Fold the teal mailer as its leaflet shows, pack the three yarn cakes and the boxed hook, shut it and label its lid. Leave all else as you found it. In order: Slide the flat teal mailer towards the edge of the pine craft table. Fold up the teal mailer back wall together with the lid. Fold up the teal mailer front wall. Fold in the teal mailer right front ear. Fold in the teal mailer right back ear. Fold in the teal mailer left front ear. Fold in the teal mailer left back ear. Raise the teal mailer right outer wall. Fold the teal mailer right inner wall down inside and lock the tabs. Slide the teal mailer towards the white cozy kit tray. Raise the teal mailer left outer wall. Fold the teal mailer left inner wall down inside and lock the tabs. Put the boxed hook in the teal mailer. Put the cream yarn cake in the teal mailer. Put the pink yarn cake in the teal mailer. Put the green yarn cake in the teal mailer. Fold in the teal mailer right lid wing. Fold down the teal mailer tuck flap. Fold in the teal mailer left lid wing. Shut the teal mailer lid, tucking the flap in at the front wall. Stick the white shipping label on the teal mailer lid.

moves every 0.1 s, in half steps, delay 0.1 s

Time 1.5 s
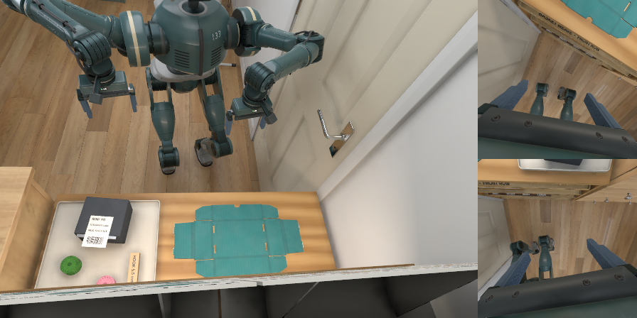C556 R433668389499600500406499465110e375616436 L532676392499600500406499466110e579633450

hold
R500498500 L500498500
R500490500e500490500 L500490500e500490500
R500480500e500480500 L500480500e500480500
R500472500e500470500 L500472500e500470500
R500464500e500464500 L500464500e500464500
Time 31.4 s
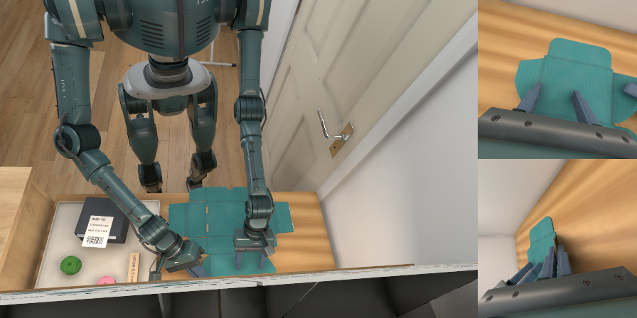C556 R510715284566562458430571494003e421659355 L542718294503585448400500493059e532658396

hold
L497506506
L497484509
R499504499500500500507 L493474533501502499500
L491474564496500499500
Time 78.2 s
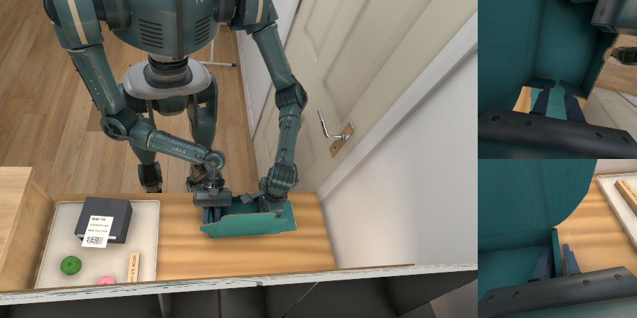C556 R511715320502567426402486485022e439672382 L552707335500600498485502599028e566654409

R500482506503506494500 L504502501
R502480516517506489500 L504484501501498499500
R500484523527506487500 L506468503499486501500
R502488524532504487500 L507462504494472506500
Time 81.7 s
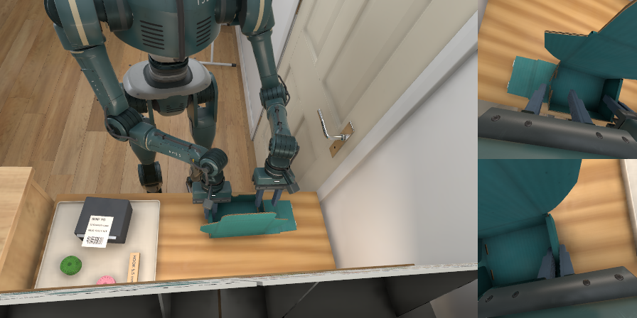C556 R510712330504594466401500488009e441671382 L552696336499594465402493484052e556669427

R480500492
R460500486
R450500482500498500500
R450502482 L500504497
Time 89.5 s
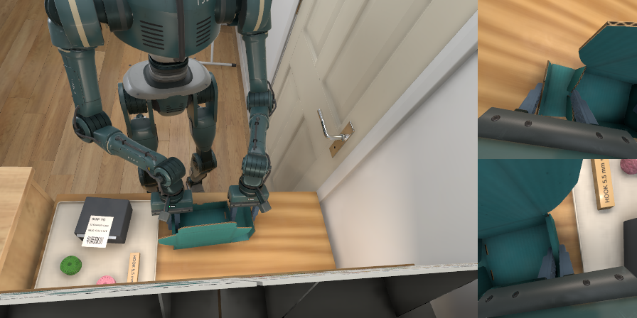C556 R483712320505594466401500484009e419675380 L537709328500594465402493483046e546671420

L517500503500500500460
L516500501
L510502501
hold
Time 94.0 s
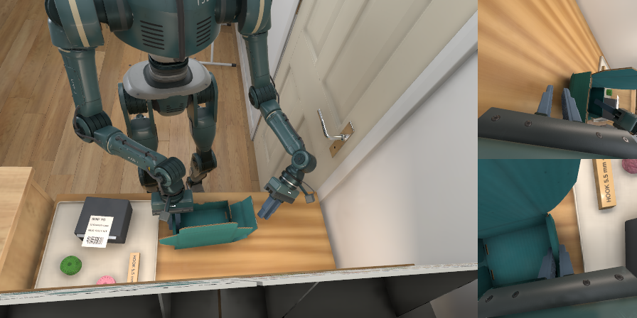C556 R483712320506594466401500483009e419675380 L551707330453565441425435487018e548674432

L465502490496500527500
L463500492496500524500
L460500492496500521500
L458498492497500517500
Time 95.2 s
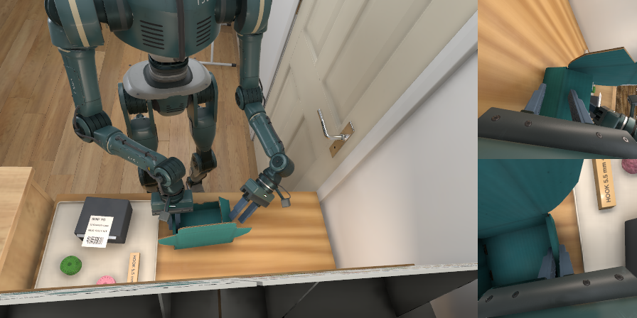C556 R483712320506594466401500484009e419674380 L529704326448561440431429488044e536676430

L484502499505500466500
L486504497505500466500
L489504497505500466500
L489506497505500466500
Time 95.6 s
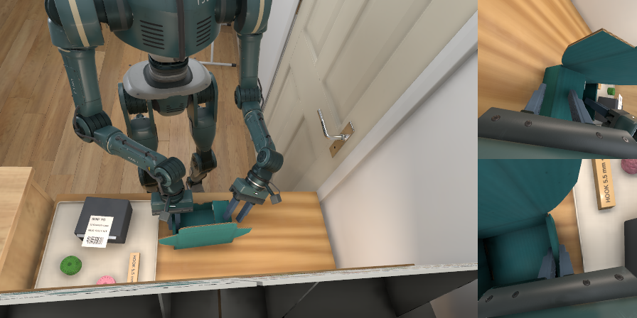C556 R483712320505594466401500484009e419674380 L526704325465574443415449486044e535676430

L490508496504500465500
L491508497504500465500
L493508496503498466500
L493508496501498465500
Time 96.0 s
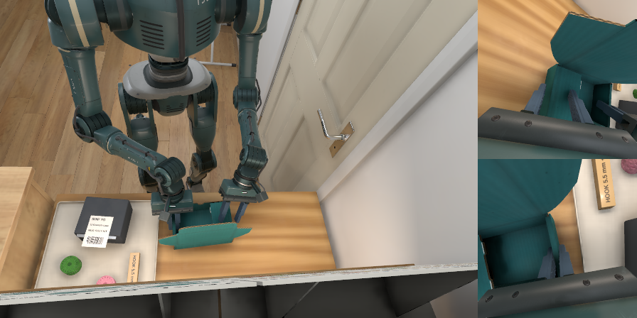C556 R483712320505594466401500484009e419674380 L524705325485582445405473484044e532676428

L494508494501500465500
L496510493498500467500
L498514487491498472500
L501518482484500476500
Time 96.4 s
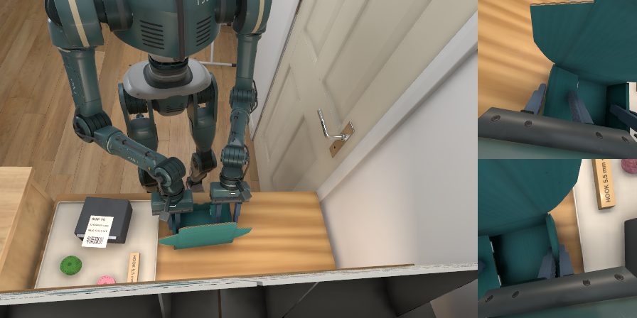C556 R483712320506594466401500484009e419674380 L523707323507583444401497483044e530676427

L504520476479502479500
L507524476474502480500
L508526474476502482500
L508526474480502483500
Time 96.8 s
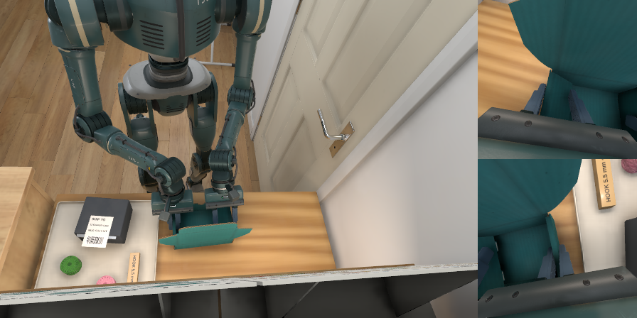C556 R483712320506594466401500484009e419674380 L524711319519570431402510483044e529677430

L506516483487502490500
hold
hold
L506504500500500500490
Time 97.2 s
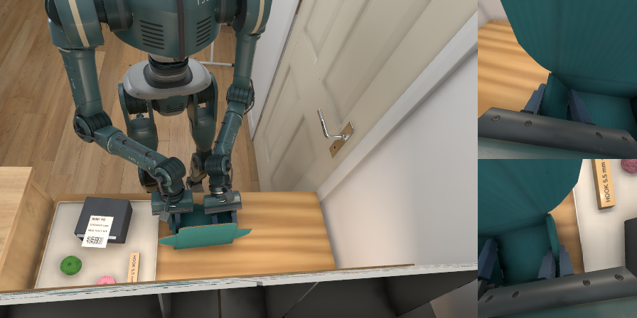C556 R483712320505594466401500484009e419674380 L525713316523563426403515483044e528677430

L510502501500500500490
L511500503500500500490
L510498501500498500490
L513496501500498500490
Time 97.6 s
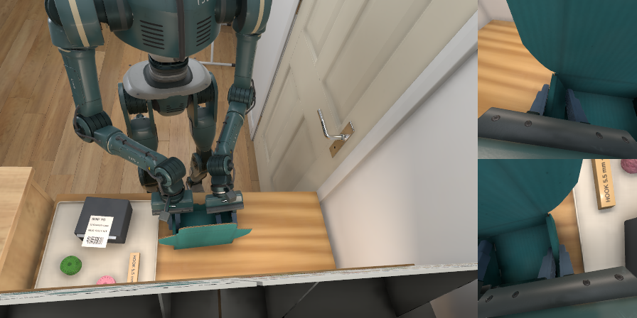C556 R483712320506594466401500484009e419674380 L526713316522563426403515484030e530677431

L514496500501500499490
L511496500501498499490
L508496500503498497490
L506498500501498496491
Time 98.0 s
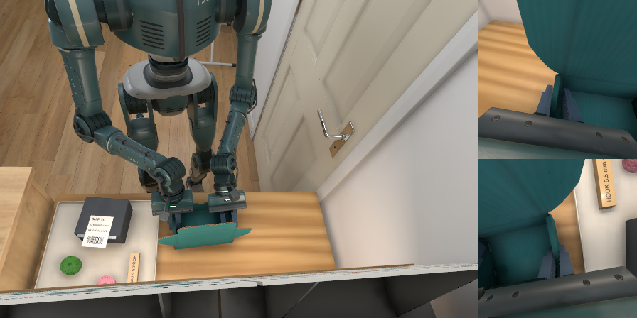C556 R484712320506594466401501484009e419674380 L528712316521563426402514484016e531677431

L503498500501498496493
L501506499500498497494
L501516499500498497494
L501524499500498494494
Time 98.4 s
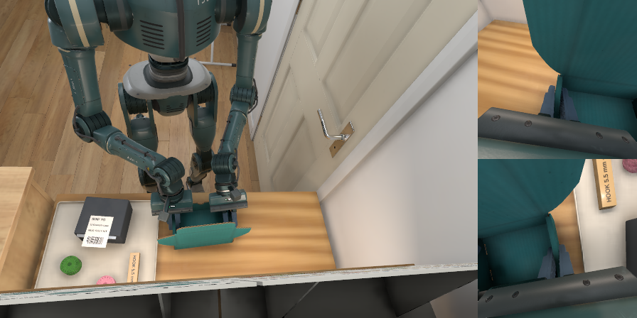C556 R483712320506594466401501484009e419674380 L528711317521564426402513484011e531677431

L501528499
L503530500
L503536500
L501538501
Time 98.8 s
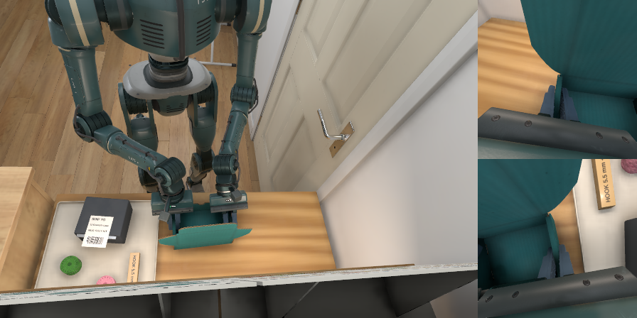C556 R483712320506594466401500484009e419674380 L528712316519563425402512485012e532677431

hold
L501538501
hold
L501538501506496494510
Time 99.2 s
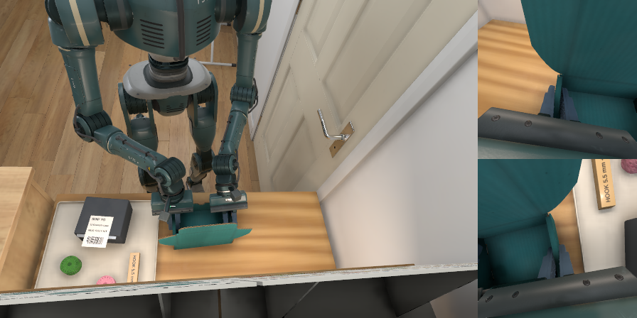C556 R483712320506594466401500484009e419674380 L528713316520562424402513485012e532677431

L501546501
L503536497
L501536499
hold
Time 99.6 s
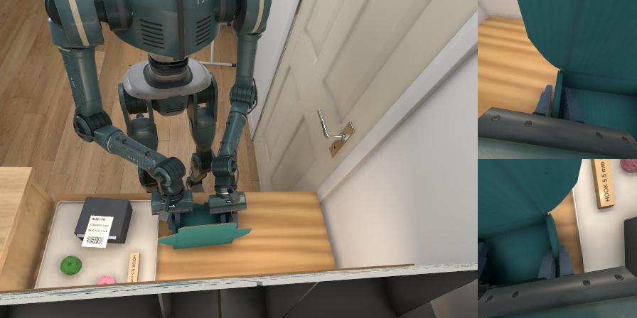C556 R483712320505594466401500485009e419674380 L528715317521565427402515485022e531677430

hold
hold
R503500497500498500531 L501506499494496497518
R503496497 L501476499
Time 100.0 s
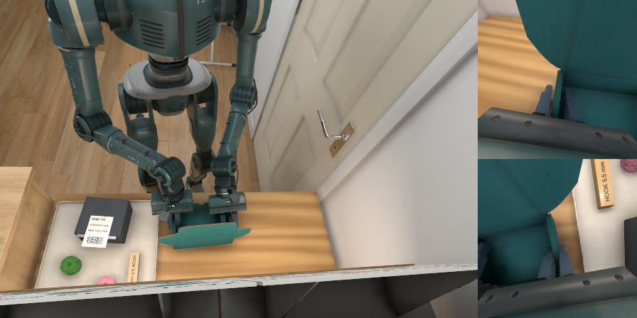C556 R483712320505594466401500484014e419674380 L528715317521566428402515486025e531677430

R501472499 L501438499493500499500
R494446500 L503412500496508499500
R480442497490500499500 L504422507504528499500
R459452493482502499500 L504440513510548499500
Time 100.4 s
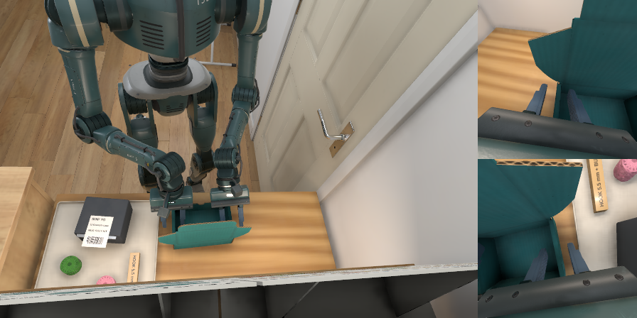C556 R482703320506593463401500484040e418674379 L529700317515566426401516494040e537676430

R435466486476504496500 L504448518514558497500
R421478475475506495500 L503452520516562496500
R422492460480508497500e427492509 L503454520517562497500
R435500444487508499500 L504456516516562498500
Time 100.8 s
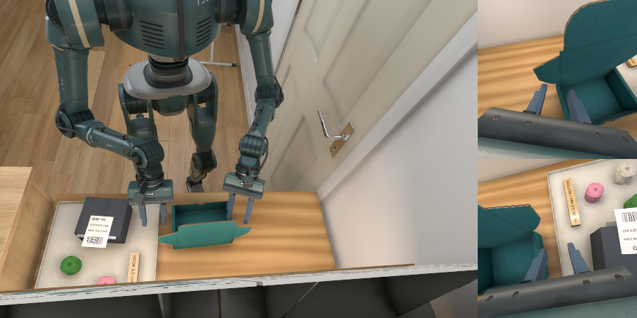C556 R466698314507585448401500488040e403674382 L529689321485573434409517539040e558669428

R461504428497506500500 L504460507516562498500
R485508418504504501500 L506464497517562497500
R502508412507502501500 L507468484517562497500
R506512414507502501500 L505472475517562497500
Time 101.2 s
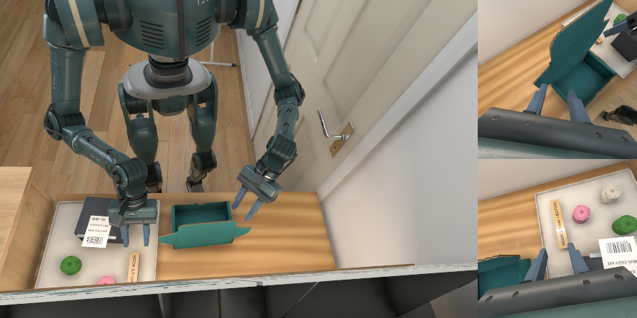C556 R462699297504586449400500491040e405670373 L531681321460581456437511577040e568657416

R497534432 L504478470516558498500
R486554458 L501484470514554500500
R487540482500502500500 L496496473511546503500
L489510477507534504500
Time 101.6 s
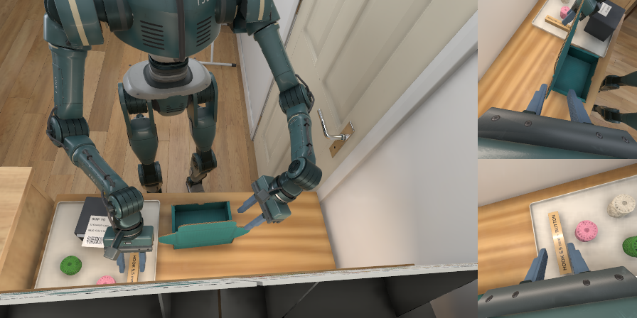C556 R460707287504587450400500493040e408669369 L530677314447583483473502596040e564644398

L483530486501520507500
L476542490500510511500
L470550493499504513500
L470550493497500511500
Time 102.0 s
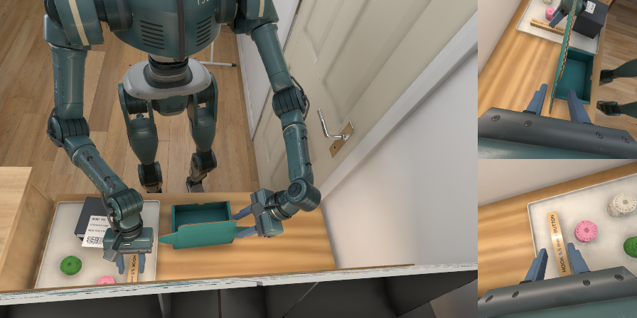C556 R460707287503587450400500493040e408669369 L525685312439579490483500599040e557643393

L483532497497500509500
L494510500
hold
hold
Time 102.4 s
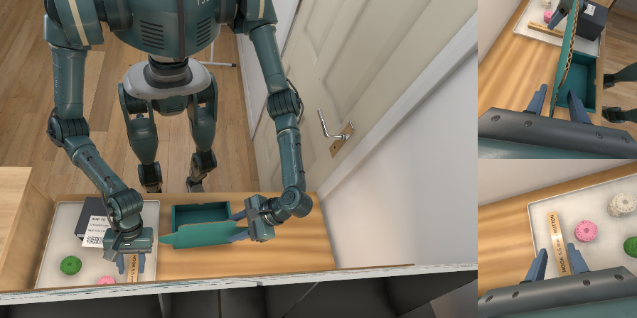C556 R460707287503587450400500493040e408669369 L523689312436576489484500599040e555645393

R500502500 L496500496501500499460
L493500493500502500500
L494498494
hold
hold
